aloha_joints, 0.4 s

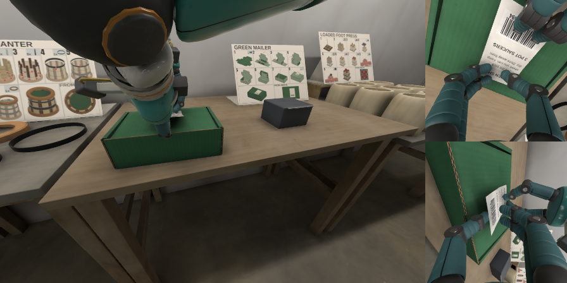R joints 102 32 -93 121 26 -100 117, 496 0 892, 82 -2 -57, 57 -1 82, 15, tips 0 -18 146, 12 13 146, -12 14 147. L joints 108 22 -81 49 98 -87 -19, 583 -5 875, -8 0 -100, -37 93 3, 15, tips 0 17 145, 12 -16 146, -12 -14 146. Torso joints 434. Base. Head -15 31. Camera 190 -23 994, 83 -22 -52, -26 -97 0
[1.885, 0.385, -1.413, 0.863, 1.708, -1.519, -0.326, 0.12, 0.000, 0.017, 0.145, 0.012, -0.016, 0.146, -0.012, -0.014, 0.146, 1.774, 0.560, -1.618, 2.111, 0.455, -1.744, 2.039, 0.12, 0.000, -0.018, 0.146, 0.012, 0.013, 0.146, -0.012, 0.014, 0.147, 0.434, 0.000, 0.000, 0.000, -0.263, 0.542]

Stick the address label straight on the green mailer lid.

[1.879, 0.376, -1.417, 0.844, 1.707, -1.521, -0.337, 0.17, 0.000, 0.017, 0.145, 0.012, -0.016, 0.146, -0.012, -0.027, 0.151, 1.782, 0.551, -1.595, 2.179, 0.516, -1.792, 2.068, 0.11, 0.000, -0.017, 0.145, 0.012, 0.015, 0.146, -0.012, 0.015, 0.147, 0.434, 0.000, 0.000, 0.000, -0.261, 0.542]
